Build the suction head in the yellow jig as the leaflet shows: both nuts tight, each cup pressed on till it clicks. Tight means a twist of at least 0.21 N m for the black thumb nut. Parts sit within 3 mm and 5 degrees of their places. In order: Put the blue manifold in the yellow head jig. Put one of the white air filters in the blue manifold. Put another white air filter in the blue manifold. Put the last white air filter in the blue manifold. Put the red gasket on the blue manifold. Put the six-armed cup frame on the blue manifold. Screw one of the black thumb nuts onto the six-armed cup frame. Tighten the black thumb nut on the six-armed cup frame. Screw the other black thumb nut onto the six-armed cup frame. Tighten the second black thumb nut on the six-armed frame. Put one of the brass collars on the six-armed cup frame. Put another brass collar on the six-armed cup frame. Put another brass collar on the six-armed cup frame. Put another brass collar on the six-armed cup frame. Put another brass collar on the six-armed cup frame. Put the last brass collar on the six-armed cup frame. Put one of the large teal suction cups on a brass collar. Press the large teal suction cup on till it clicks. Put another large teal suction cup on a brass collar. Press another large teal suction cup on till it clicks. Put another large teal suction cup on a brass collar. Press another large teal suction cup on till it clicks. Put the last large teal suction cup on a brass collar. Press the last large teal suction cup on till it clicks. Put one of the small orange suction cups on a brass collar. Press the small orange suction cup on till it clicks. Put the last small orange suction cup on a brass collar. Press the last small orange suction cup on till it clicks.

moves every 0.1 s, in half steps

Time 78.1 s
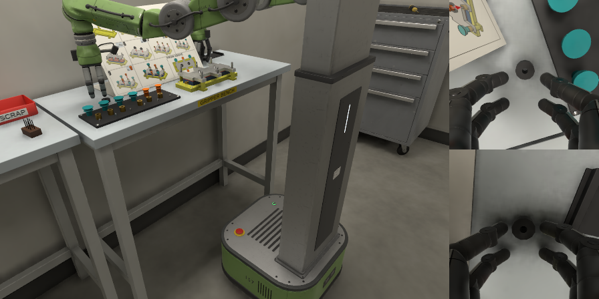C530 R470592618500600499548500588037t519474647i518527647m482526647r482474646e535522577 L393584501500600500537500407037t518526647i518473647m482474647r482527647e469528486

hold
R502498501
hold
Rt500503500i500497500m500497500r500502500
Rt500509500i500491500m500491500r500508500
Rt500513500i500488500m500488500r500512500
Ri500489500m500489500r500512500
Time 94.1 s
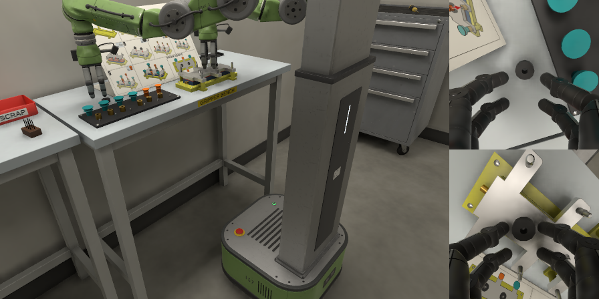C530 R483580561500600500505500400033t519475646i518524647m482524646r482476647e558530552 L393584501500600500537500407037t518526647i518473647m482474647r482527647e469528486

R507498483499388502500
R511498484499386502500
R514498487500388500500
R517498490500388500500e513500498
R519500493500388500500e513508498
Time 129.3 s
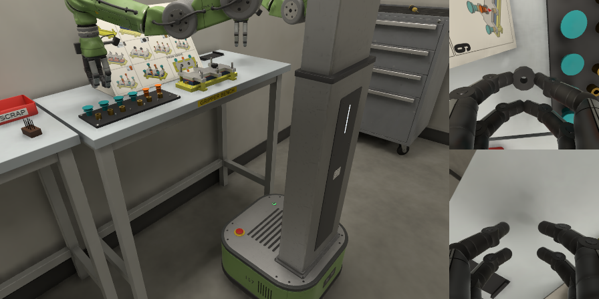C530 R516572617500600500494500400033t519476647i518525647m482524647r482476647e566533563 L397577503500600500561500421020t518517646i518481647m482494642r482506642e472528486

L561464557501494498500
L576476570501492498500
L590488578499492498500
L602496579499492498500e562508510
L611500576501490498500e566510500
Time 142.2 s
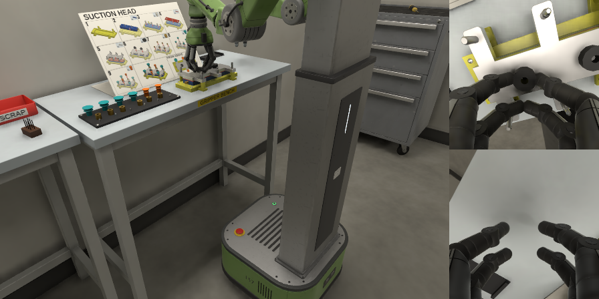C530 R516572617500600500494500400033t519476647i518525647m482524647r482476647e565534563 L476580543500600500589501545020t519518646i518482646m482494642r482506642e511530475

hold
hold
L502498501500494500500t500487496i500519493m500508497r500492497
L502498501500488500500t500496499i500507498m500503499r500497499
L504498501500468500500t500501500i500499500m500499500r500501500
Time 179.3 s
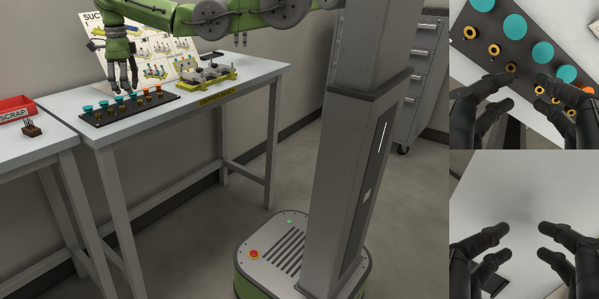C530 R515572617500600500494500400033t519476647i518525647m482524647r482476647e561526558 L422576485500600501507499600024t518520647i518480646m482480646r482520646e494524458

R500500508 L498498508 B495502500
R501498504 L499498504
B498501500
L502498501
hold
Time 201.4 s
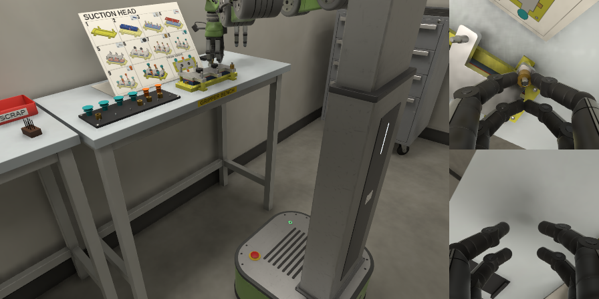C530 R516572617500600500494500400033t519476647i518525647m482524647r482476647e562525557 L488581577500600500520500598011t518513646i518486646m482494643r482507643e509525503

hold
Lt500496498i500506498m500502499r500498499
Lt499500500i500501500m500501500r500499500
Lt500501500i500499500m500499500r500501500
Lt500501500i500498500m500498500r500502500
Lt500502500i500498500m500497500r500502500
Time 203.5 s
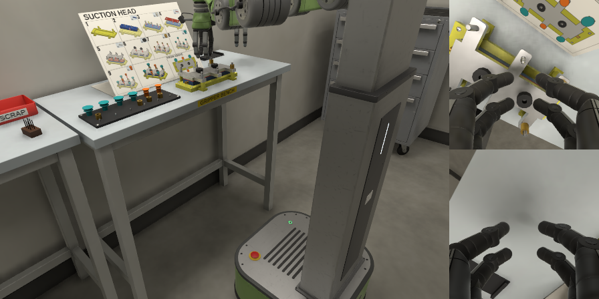C530 R516572617500600500494500400033t519476647i518525647m482524647r482476647e562525557 L476570560500600501521499598025t518520646i518480646m482480647r482520646e506525492

L420500387498504499500
L420500387498504499500
L420500387
L421500385498504501500
L421500385498504501500
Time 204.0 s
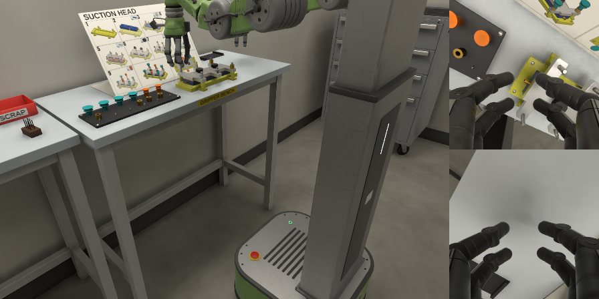C530 R516572617500600500494500400033t519476647i518525647m482524647r482476647e562525557 L455570531500600501524499597025t518520646i518480646m482480647r482520646e503527474

L421500385498504499500
L420500387498504499500
L420502387498504501500
L421502385498504501500
L421500385498504501500
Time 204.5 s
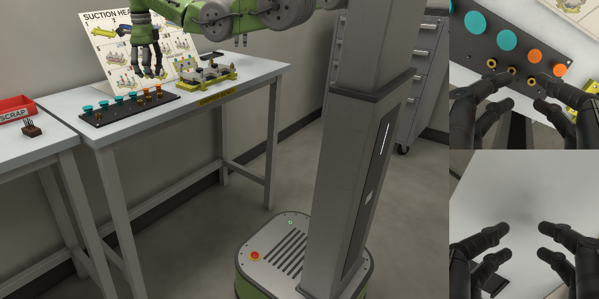C530 R516572617500600500494500400033t519476647i518525647m482524647r482476647e562525557 L435570502500600501527499596025t518520646i518480646m482480647r482520646e499526463

L422500388498504501500
L422502388498504501500
L423506390
L428512396499502502500
L437524409499502502500
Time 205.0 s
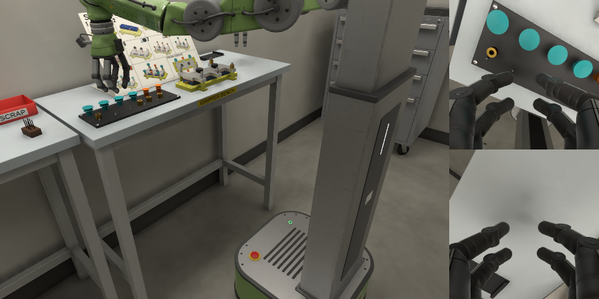C530 R516572617500600500494500400033t519476647i518525647m482524647r482476647e562525557 L415572475500600501530499595025t518520646i518480646m482480647r482520646e490524456

L449536425
L464542446498502501500
L480544469
L493534488499502502500
L499516496
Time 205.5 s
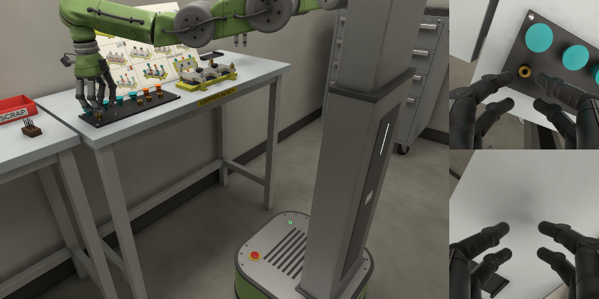C530 R515572617500600500494500400033t519476647i518525647m482524647r482476647e562525557 L408582465501600500531500595025t518520646i518480646m482480647r482520646e484526452

hold
hold
hold
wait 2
L504500501
hold
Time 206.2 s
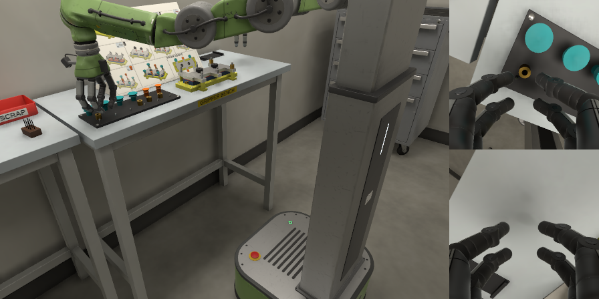C530 R516572617500600500494500400033t519476647i518525647m482524647r482476647e562525557 L408583465500600500531500595025t518520646i518480646m482480647r482520646e484527452

hold
hold
L502508499
L502518499
L502524499
L502522501
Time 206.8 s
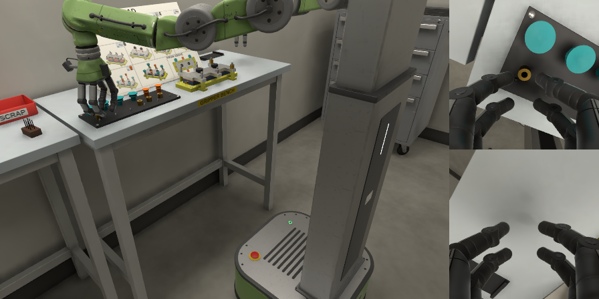C530 R516572617500600500494500400033t519476647i518525647m482524647r482476647e562525557 L408586465500600500531500595025t518520646i518480646m482480647r482520646e484528452

L502520501
L502512499
L502506499
hold
hold
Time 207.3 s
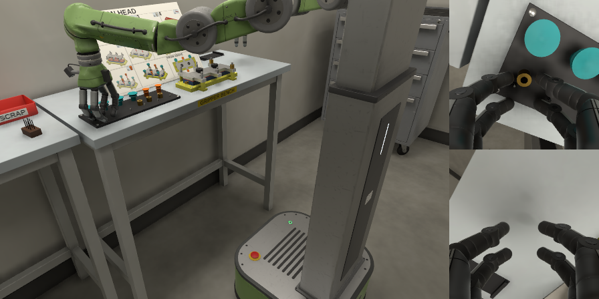C530 R516572617500600500494500400033t519476647i518525647m482524647r482476647e562525557 L408589465500600500531500595025t518520646i518480646m482480647r482520646e485530452

hold
Lt500496500i500504500m500505500r500495500
hold
Lt500496500i500504500m500505500r500495500
Lt500496500i500505500m500505500r500495500
Lt500496500
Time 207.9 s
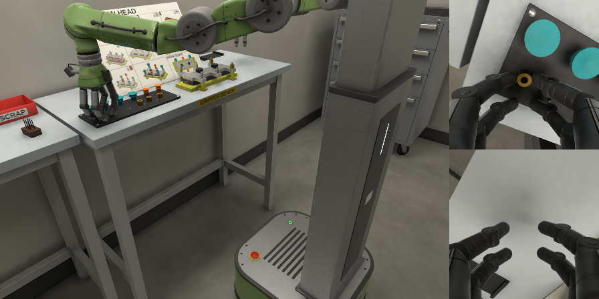C530 R516572617500600500494500400033t519476647i518525647m482524647r482476647e562525557 L408589465500600500531500595014t518515646i518485647m482486647r482514647e485530452

Lt500499500i500503499m500503499r500497499
Lt500496498i500507497m500507497r500493497
Lt500492497i500512495m500511495r500489495
Lt500491496i500512495m500511495r500490495
Lt500491497i500512496m500508497r500492497
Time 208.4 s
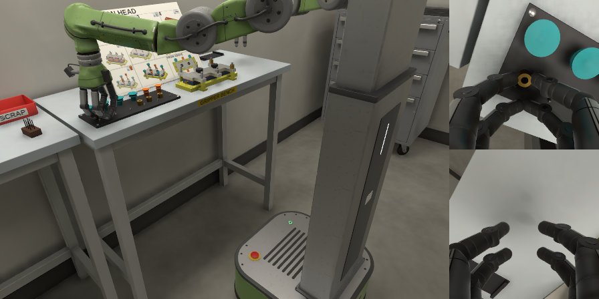C530 R516572617500600500494500400033t519476647i518525647m482524647r482476647e562525557 L408589465500600500531500595011t518514646i518487646m482494644r482506643e485530452

hold
hold
L502488499
L502468501
L507450504
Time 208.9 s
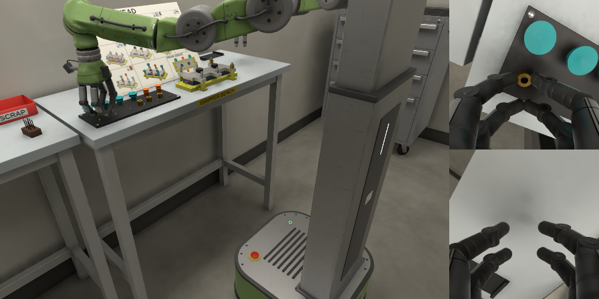C530 R516572617500600500494500400033t519476647i518525647m482524647r482476647e562525557 L408585465500600500531500595011t518513646i518486646m482494644r482506644e485529452

L516442511
L527442520
L541446533
L557454548
L570462560
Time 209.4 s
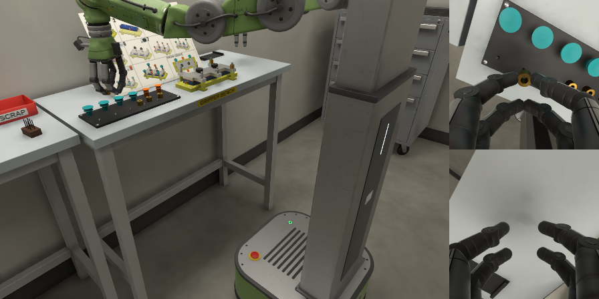C530 R516572617500600500494500400033t519476647i518525647m482524647r482476647e562525557 L418572474499600500531500595011t518513646i518486646m482494644r482506644e491525454

L583470572
L593478581
L600486585
L600492587
L602496588
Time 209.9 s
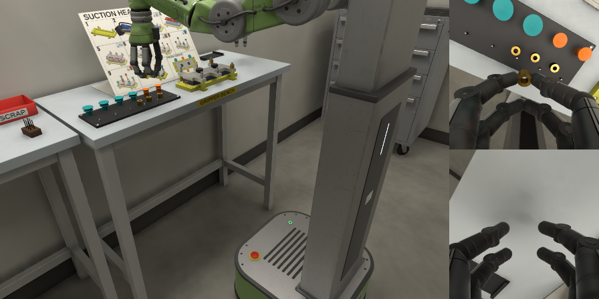C530 R516572617500600500494500400033t519476647i518525647m482524647r482476647e562525557 L442568495499600499531501595011t518513646i518486646m482494644r482506644e505525456

L602500586
L602500586
L600500587
L602500588
L602500586
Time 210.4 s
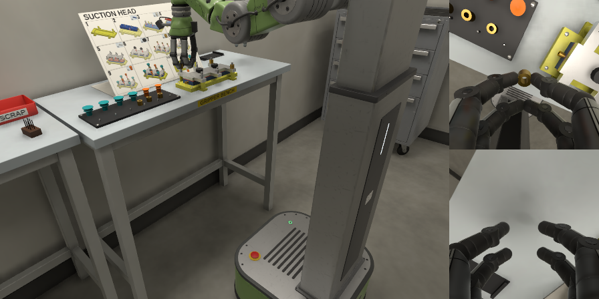C530 R516572617500600500494500400033t519476647i518525647m482524647r482476647e562525557 L468568518499600499531501595011t518513646i518486646m482494644r482506644e513527459

L602500586
L600500587
L597502582
L589506574e509498542
L569514555e510498532
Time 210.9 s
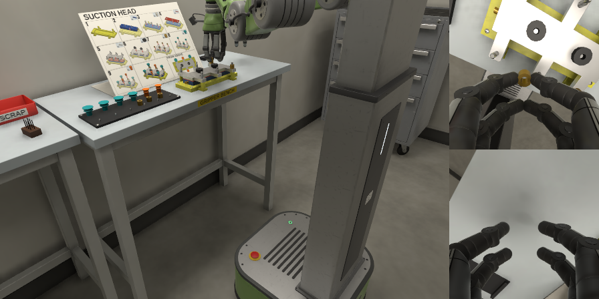C530 R516572617500600500494500400033t519476647i518525647m482524647r482476647e562525557 L492569539499600499531501595011t518513646i518486646m482494644r482506644e515528469

L542524533
L521526514
hold
hold
hold
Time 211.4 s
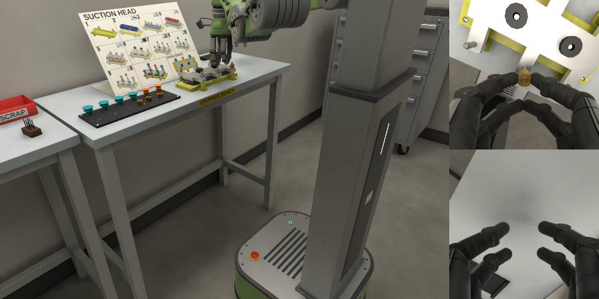C530 R516572617500600500494500400033t519476647i518525647m482524647r482476647e562525557 L495572543500600500531500595011t518513646i518486646m482494644r482506644e516529471

hold
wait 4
L499500496
L499502496
L501504496
L501508498
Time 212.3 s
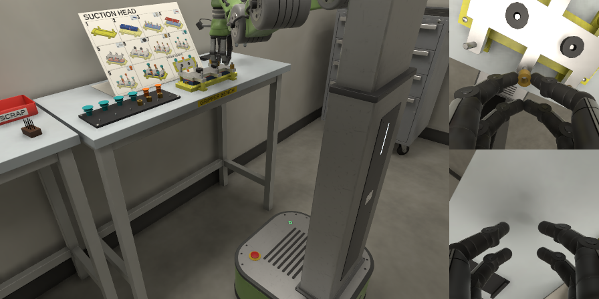C530 R516572617500600500494500400033t519476647i518525647m482524647r482476647e562525557 L495573543500600500531500595011t518513646i518486646m482494644r482506644e516530471

L501510498
L501510498
L501508496502500501500
L501508496
L501508496
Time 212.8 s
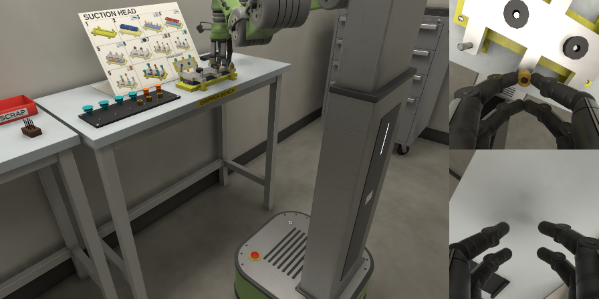C530 R516572617500600500494500400033t519476647i518525647m482524647r482476647e562525557 L495576542500600500531500595011t518513646i518486646m482494644r482506644e517532470

L501510498
L501510498
L501508498
L501508498
L501508498
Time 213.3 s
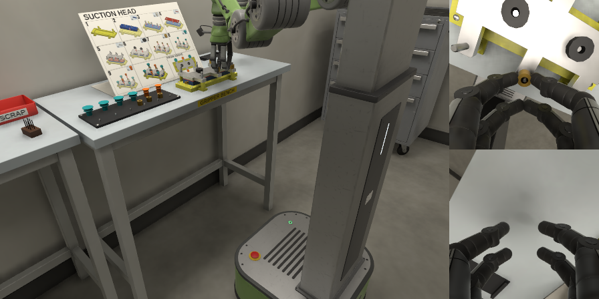C530 R516572617500600500494500400033t519476647i518525647m482524647r482476647e562525557 L495579543500600500531500595011t518513646i518486646m482494644r482506644e517533470

L499508498
L499508498
L501508498
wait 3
Lt500496499i500506498m500503499r500497499
Lt500499500i500501500m500501500r500499500
Lt500501500i500499500m500499500r500501500
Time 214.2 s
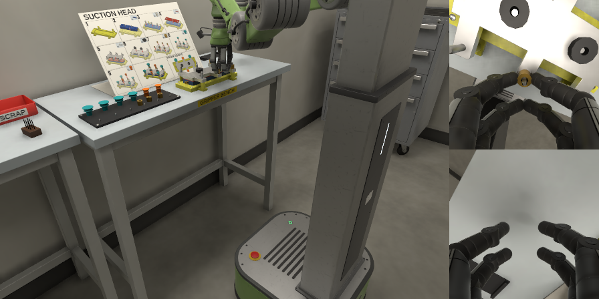C530 R516572617500600500494500400033t519476647i518525647m482524647r482476647e562525557 L495580543500600500531500595013t518514647i518486647m482493645r482507644e517534470

Lt500502500i500498500m500498500r500502500
Lt500502500i500498500m500498500r500502500
Lt500503500i500497500m500497500r500503500
Lt500505500i500495500m500491501r500509501
Lt500504500i500496500m500490502r500510502
Lm500491502r500509502
